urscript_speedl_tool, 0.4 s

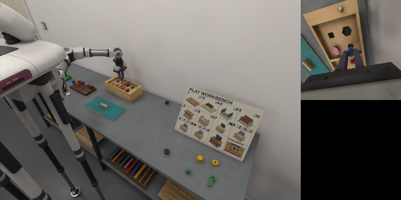R -268 707 1254, 0 100 0, 64 0 77, 19. Base. Camera 1651, -2 61 80, 100 3 0

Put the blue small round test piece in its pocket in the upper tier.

speedl(in_tool([0.002, 0.002, 0.044, 0.00, 0.00, 0.00]), a=5)
rq_move(234)
set_base([0.000, 0.000, 0.000])
